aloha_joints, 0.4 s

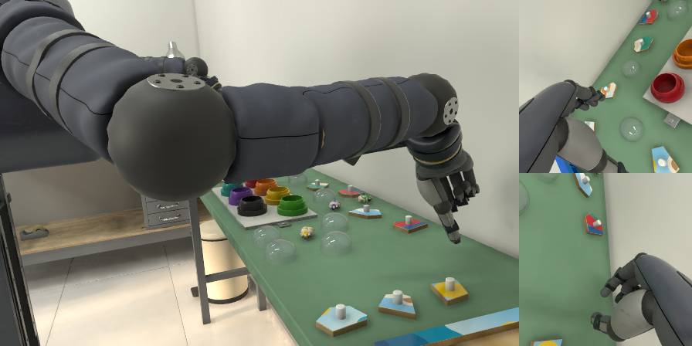R joints 49 61 -52 89 82 -50 -45, 601 -348 64, 26 -17 -95, 55 83 0, 13, tips 14 27 125, 15 66 126, 6 44 74, -10 40 66, -21 39 60. L joints 65 90 -71 114 88 -48 -1, 471 390 137, 0 0 -100, -91 42 0, 96, tips 15 12 123, 21 -106 124, 4 -106 125, -13 -107 122, -28 -104 102. Torso joints 665. Base. Camera 179 -829 301, 27 94 -22, 95 -30 -8
[1.139, 1.563, -1.245, 1.981, 1.536, -0.831, -0.021, 1.00, 0.015, 0.012, 0.123, 0.021, -0.106, 0.124, 0.004, -0.106, 0.125, -0.013, -0.107, 0.122, -0.028, -0.104, 0.102, 0.852, 1.066, -0.913, 1.553, 1.430, -0.874, -0.784, 0.13, 0.014, 0.027, 0.125, 0.015, 0.066, 0.126, 0.006, 0.044, 0.074, -0.010, 0.040, 0.066, -0.021, 0.039, 0.060, 0.665, 0.000, 0.000, 0.000]

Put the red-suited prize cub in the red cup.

[1.139, 1.563, -1.245, 1.981, 1.536, -0.831, -0.021, 1.00, 0.015, 0.012, 0.123, 0.021, -0.106, 0.124, 0.004, -0.106, 0.125, -0.013, -0.107, 0.122, -0.028, -0.104, 0.102, 0.840, 1.027, -0.819, 1.256, 1.747, -0.983, -1.499, 0.13, 0.015, 0.027, 0.125, 0.015, 0.066, 0.126, 0.006, 0.044, 0.074, -0.010, 0.040, 0.066, -0.021, 0.039, 0.060, 0.665, 0.000, 0.000, 0.001]
